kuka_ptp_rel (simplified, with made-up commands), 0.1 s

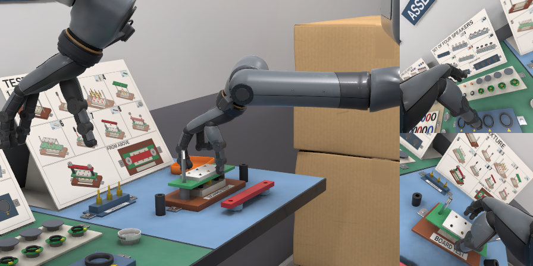R joints -15 27 4 105 14 -56 24, 468 -453 68, 1 0 -100, 94 -34 1, 67, tips 17 5 124, 27 88 125, 6 88 125, -13 40 66. L joints 83 35 -85 82 -126 63 -104, 606 -30 217, 0 0 -100, -100 1 0, 96, tips 17 13 122, 29 -106 123, 6 -107 125, -18 -107 121. Torso joints 777. Camera 181 862 419, 21 -96 -20, -98 -21 -3

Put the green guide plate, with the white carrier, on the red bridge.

R: PTP_REL {A1 0.10, A2 -0.33, A3 -0.27, A4 -0.68, A5 -0.41, A6 0.63, A7 0.03}
R: GRIP(57.5)
